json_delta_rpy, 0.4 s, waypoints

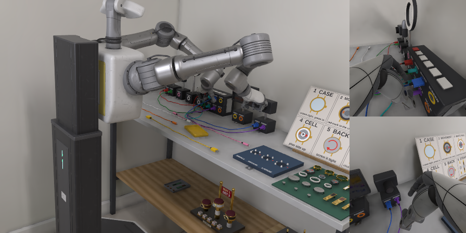R 646 -279 146, 40 42 -81, 72 -70 0, 22, tips 15 24 122, 17 77 124, 7 47 80, -11 44 71. L 712 78 81, 56 0 -83, 0 -100 0, 15, tips 16 -30 122, 17 -74 124, 7 -47 81, -11 -43 72. Base. Camera -718 -1358 655, 60 73 -32, 78 -62 6

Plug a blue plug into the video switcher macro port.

{"right": {"position": {"x": 0.2, "y": -0.6, "z": -0.4}, "thumb": {"thumb_x": 0.1, "thumb_y": -0.1, "thumb_z": 0.0}, "middle": {"middle_x": 0.0, "middle_y": -0.3, "middle_z": -0.5}, "ring": {"ring_x": 0.0, "ring_y": 0.1, "ring_z": 0.2}}, "left": {"position": {"x": -2.5, "y": -1.0, "z": -0.2}, "rotation": {"roll": -0.1, "pitch": 1.0, "yaw": -0.1}, "grip": 0.11, "thumb": {"thumb_x": 0.5, "thumb_y": -2.6, "thumb_z": 0.0}, "index": {"index_x": 0.7, "index_y": 4.2, "index_z": 0.0}, "middle": {"middle_x": 0.0, "middle_y": 0.0, "middle_z": 0.1}, "ring": {"ring_x": 0.0, "ring_y": 0.0, "ring_z": -0.6}}, "base": {"forward": -0.1, "left": 0.1, "turn_left": 0.0}}
